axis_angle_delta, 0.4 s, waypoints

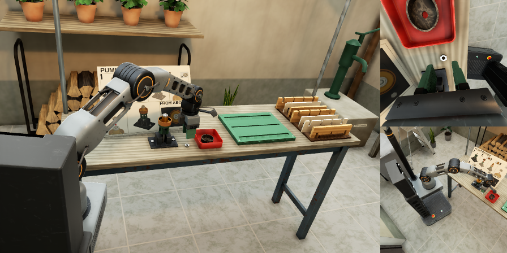R 513 -384 73, 2 -7 -100, -96 -29 0, 36. Base. Camera -585 -261 778, 85 -10 -52, -4 -99 12

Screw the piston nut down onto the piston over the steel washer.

position: -0.1 -0.1 -1.9; rotation: 0.86 0.17 -0.47 4.6
